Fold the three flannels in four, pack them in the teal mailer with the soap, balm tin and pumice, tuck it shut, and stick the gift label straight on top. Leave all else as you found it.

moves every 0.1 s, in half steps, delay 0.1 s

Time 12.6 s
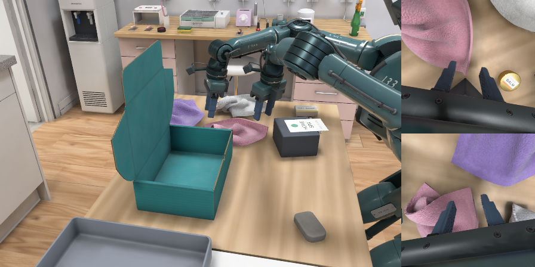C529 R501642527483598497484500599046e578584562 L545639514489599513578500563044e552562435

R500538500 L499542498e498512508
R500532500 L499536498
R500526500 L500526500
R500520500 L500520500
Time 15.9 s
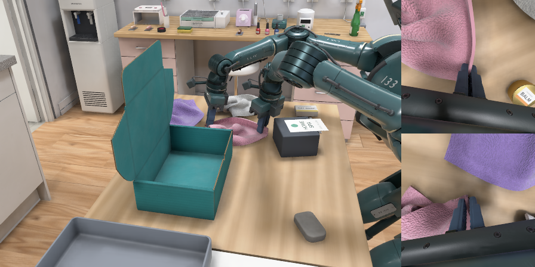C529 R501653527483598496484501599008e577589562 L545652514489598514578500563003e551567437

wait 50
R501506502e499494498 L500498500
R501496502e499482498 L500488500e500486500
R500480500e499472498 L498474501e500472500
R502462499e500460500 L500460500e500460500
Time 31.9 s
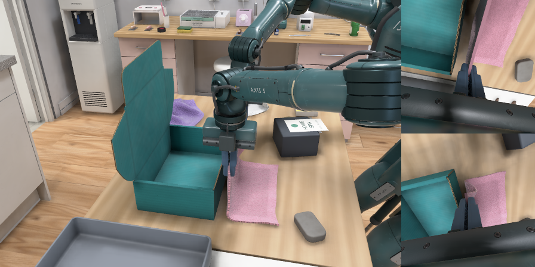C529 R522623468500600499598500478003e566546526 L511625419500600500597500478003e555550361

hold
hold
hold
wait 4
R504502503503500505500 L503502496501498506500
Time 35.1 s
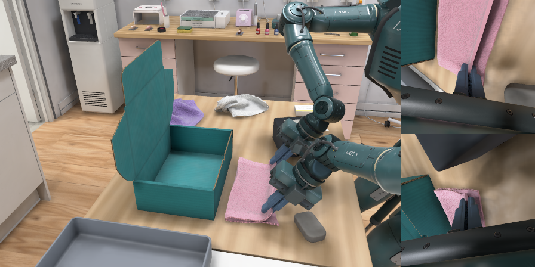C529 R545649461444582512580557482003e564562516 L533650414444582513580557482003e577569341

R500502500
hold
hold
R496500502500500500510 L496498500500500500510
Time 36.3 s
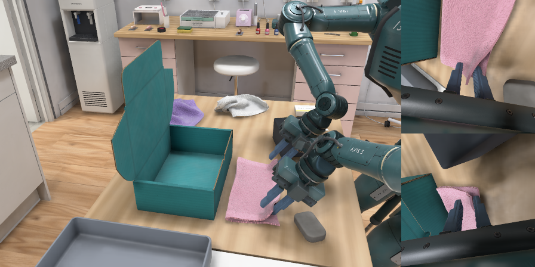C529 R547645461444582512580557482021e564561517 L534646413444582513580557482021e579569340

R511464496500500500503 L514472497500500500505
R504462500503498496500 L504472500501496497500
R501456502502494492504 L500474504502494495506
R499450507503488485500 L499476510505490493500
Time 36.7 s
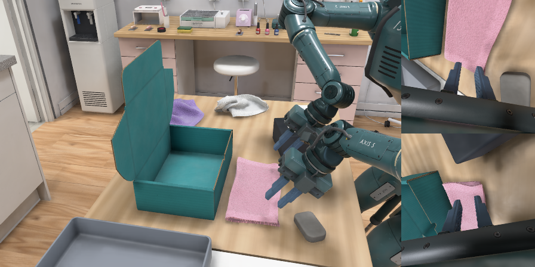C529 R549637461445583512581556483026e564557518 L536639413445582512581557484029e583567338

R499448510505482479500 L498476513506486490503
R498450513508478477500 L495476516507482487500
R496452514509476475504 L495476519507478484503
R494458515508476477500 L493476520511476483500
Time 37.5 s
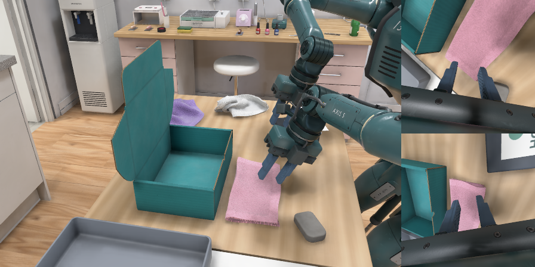C529 R547619467469595506594530515033e568545534 L535629421461592508591537517042e572563344

R493486541505474488500 L495488523509470484503
R493488550505474488500 L495492521507470484500
R492488557505472488503 L495496519508472486500
R493488561505470488500 L494498517507472487500
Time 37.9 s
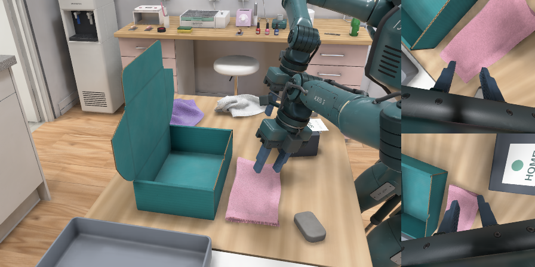C529 R546616476476597504592521534036e570544544 L533627426471596506589524539045e565560349

R493488566505470488500 L494502517505472488504
R491490571502470487500 L494504517504470491500
R491490576502470487500 L495506516504470491500
R492492577503470489500 L495506516503468489500e479494523
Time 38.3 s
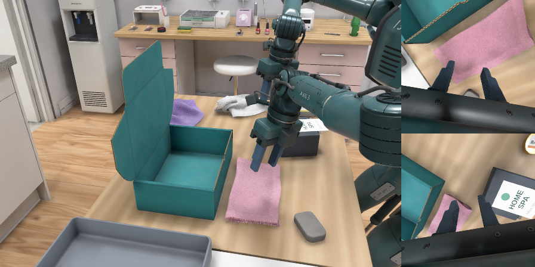C529 R544614491485599501583512554036e576545558 L532627429478597504580515559049e560560354

R492492577504470491504 L494506517503466489505
R493492579504470491500 L494508517503466489500
R493492579503472489505e538500543 L495510516503466489500
R494494576501474490500 L495510516503466489500
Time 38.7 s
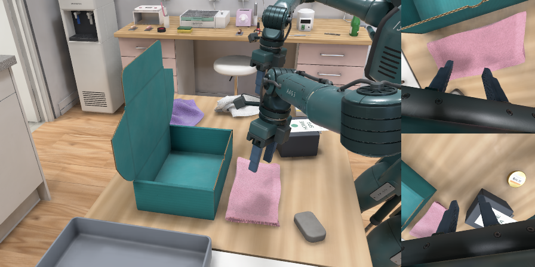C529 R542612508492600500570506571036e585547570 L531629433486599502563508577054e556560359

R492496573502474492507 L495510516501466490504
R492498573503474494500 L495512516501468490500
R493498570502476495500 L494512515501470490500
R495498562500480496500 L495512512501472490500
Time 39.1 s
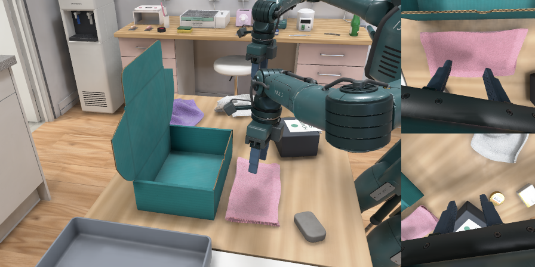C529 R541611525498600500554501584043e594549579 L530632437494600500541502591058e551562365

R495498553500484496500 L497512511501474493504
R497498531501490497500 L497512511502476495500
R500500512 L498512508502480495500
L497508504500488496500
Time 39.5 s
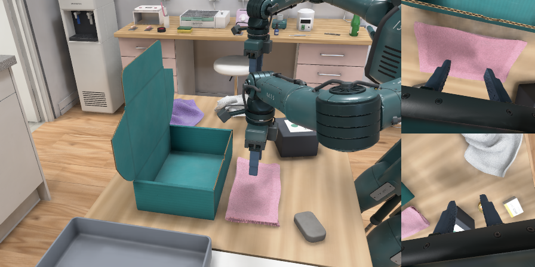C529 R540611533500600500547500588043e597550582 L529634439500600500524500597062e550564368

hold
hold
hold
L501516497
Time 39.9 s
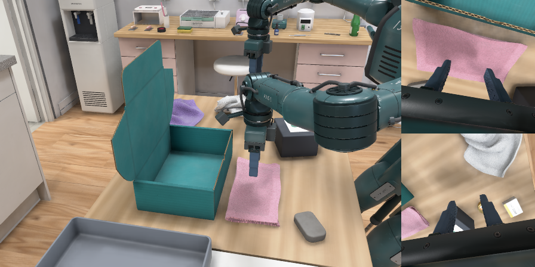C529 R540611533500600500547500588043e597550582 L529635439500600500522500598062e549564368

L503532496
L503542496e497510504
Re499496498 L503542496e496512502
L500540496e499516503
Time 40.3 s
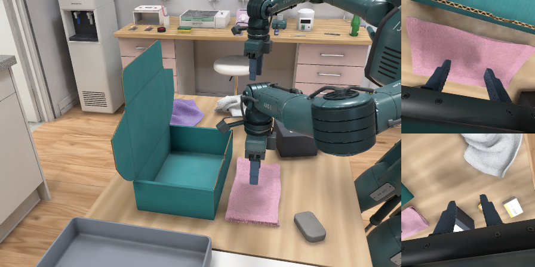C529 R540611532500600500547500588043e597550582 L529641438500600500522500598062e549566369

L502538495
L503534496
L502528499
L500522500
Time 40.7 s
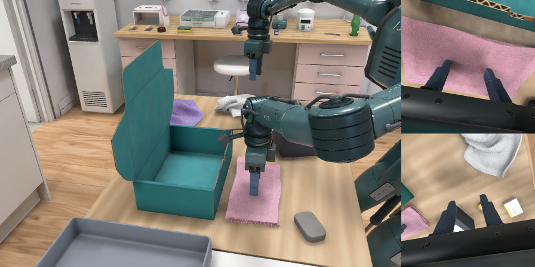C529 R540611532500600500547500588043e597549581 L530650438500600500522500598062e549570369

L500518500
L500512500
L500510500
hold
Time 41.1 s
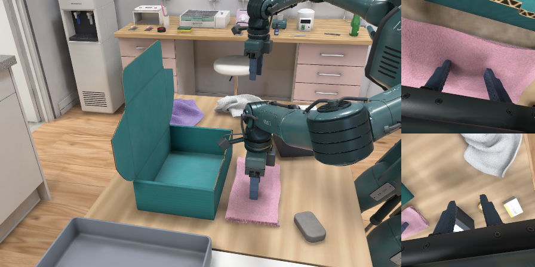C529 R540611532500600500547500588043e597549581 L530652438500600500522500598062e549571370

hold
L500508500500500500493
L500506500500500500490
L501506497500500500490
L501506497
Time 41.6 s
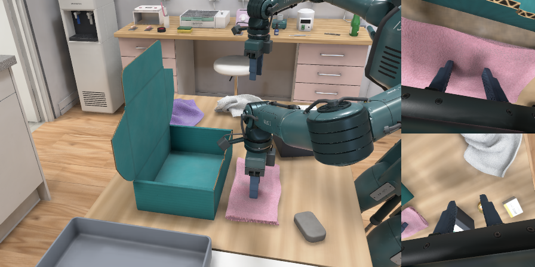C529 R540611532500600500547500588043e597549581 L530652438500600500522500598053e549571370

hold
L501506497497500499491
hold
hold
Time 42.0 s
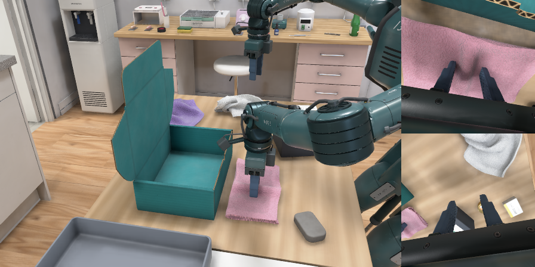C529 R540611532500600500547500588043e597549581 L529652438500600500522500598041e549571370

L502506499500500500500
L502506499500500500494
hold
L501506497500500500492
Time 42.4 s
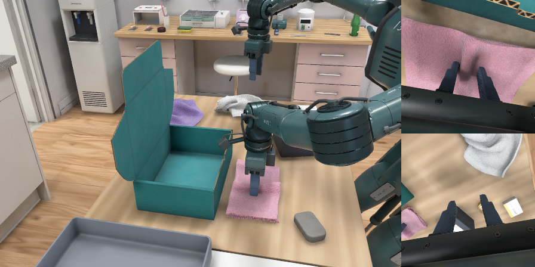C529 R540611532500600500547500588043e597549581 L529652438500600500522500598035e549571370

hold
hold
hold
L502506499499500498492
hold
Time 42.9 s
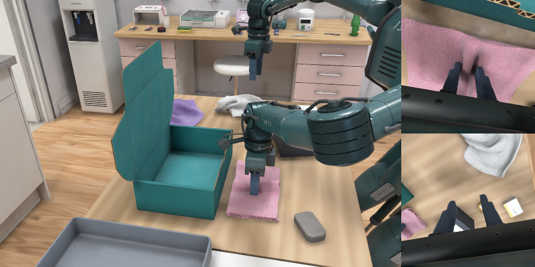C529 R540611532500600500547500588043e597549581 L529652438499600501522500598024e549571369

hold
hold
L501506497500500500491
hold
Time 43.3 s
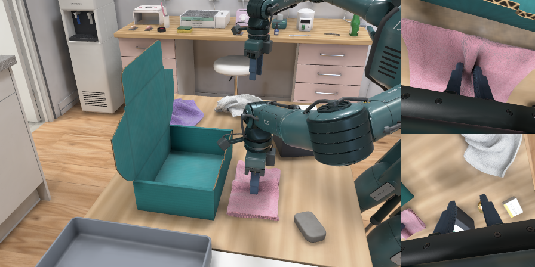C529 R540611532500600500547500588043e597549581 L529652438500600500522500598017e549571370

hold
L502506499499500498493
hold
hold
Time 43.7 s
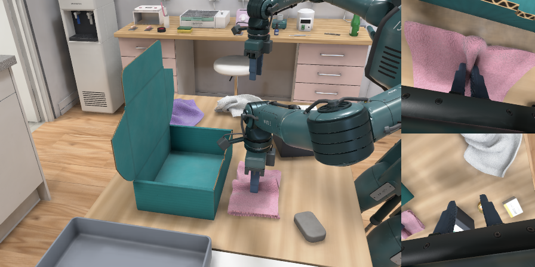C529 R540611532500600500547500588043e597549581 L529651438500600501522499598011e549571369

L503508496500500500495
L503508496500500500495
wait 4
L501496497
L503486496
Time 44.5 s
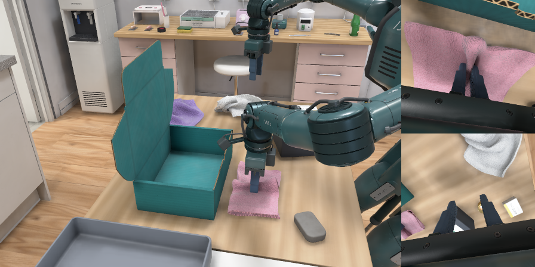C529 R540611532500600500547500588043e597549581 L529651438499600501522499597010e549571369

L502474499
L500462500
L498454501
L500452500
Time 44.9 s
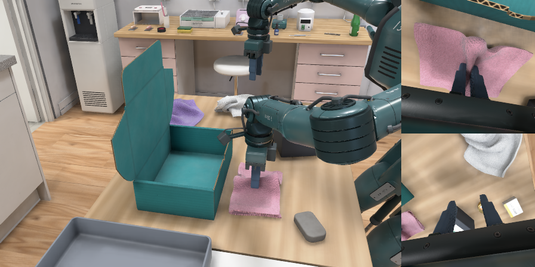C529 R540611532500600500547500588043e597549581 L530646438500600501522499598010e550569368

L500448500e502472495
L498442501e503468496
L497434499
L496426497
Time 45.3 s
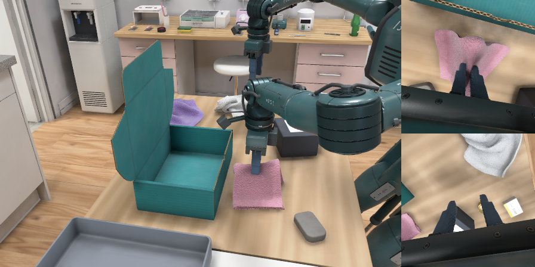C529 R540611532500600500547500588043e597549581 L529635438500600501522499597010e550563367

L496420497
L495418498
L495420498
L494424497e504468503
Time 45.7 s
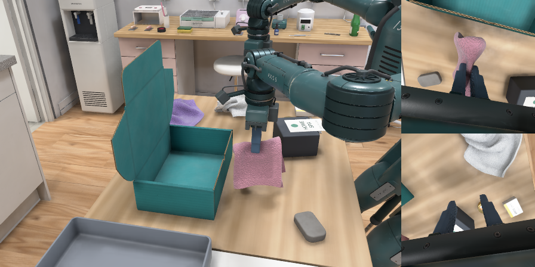C529 R540611532500600500547500588043e597549581 L529618437500600501522500597010e552557365

L494432497e505464502
L495442498e503472505
L497466499
hold
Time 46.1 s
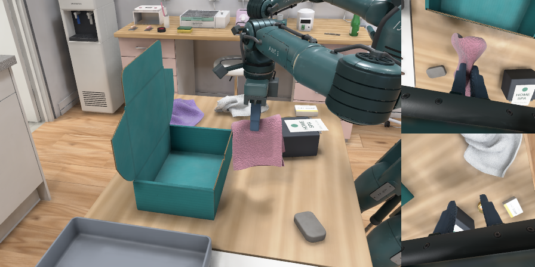C529 R540611532500600500547500588043e597549581 L527603437500600500522500597010e553550365

hold
hold
hold
hold
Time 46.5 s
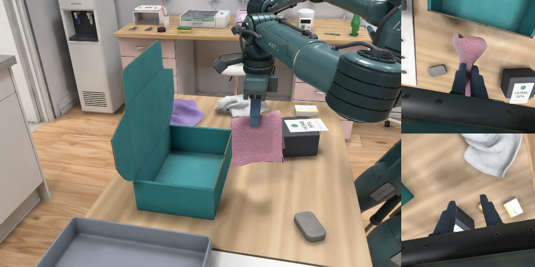C529 R540611532500600500547500588043e597549581 L527602437500600500522500597010e553550365

L501502502
hold
hold
hold
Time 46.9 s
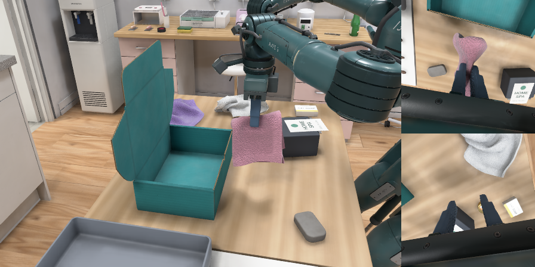C529 R540611532500600500547500588043e597549581 L527602437500600500522500597010e553550366

hold
hold
hold
hold
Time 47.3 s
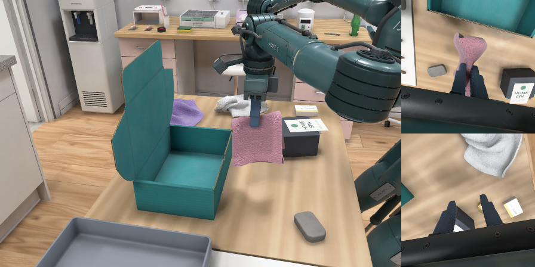C529 R540611532500600500547500588043e597549581 L527602437500600500522500597010e553550366

hold
hold
hold
hold
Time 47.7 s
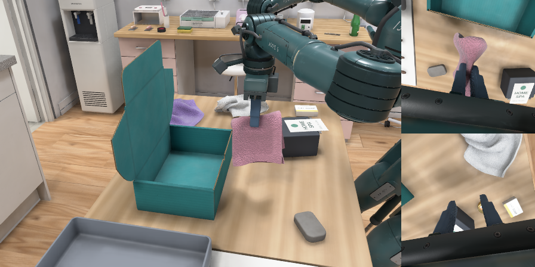C529 R540611532500600500547500588043e597549581 L527602437500600500522500597010e553550366

hold
hold
hold
hold
L480500497
